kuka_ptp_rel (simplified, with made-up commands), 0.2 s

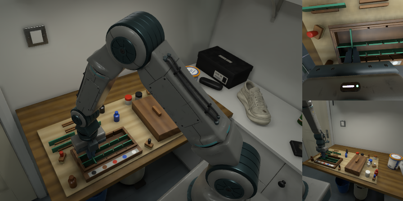R joints -22 42 -2 114 3 23 24, 490 160 44, 1 0 -100, -11 -99 0, 2. Torso joints 566. Base. Camera -8 389 787, 52 -55 -65, -67 -74 9

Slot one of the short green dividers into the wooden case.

PTP_REL {A1 0.03, A2 0.67, A3 0.04, A4 -0.23, A5 0.03, A6 -0.42, A7 -0.02}
GRIP(0.4)
